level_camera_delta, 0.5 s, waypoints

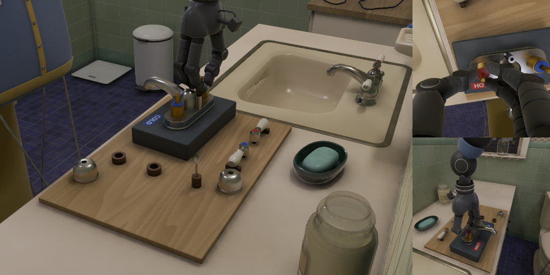R 4 432 955, 0 100 1, -65 0 -76, 12, tips 0 -18 176, 15 16 177, -15 17 177. Camera 543, 1 52 86, 100 -3 0

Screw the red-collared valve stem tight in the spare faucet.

R502504497499609500488t500503499i500499500m500499500
